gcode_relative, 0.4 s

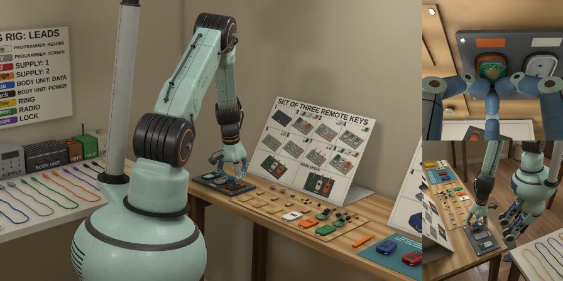R 375 382 28, 18 6 -98, 21 97 10, 9, tips 0 -12 132, 11 6 133, -11 6 132. Base. Camera -509 -1327 770, 40 87 -30, 91 -41 2

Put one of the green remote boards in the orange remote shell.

G91 G1 X0.2 Y-0.4 Z-2.1 A-0.3 B0.6 C0.3 S0.0
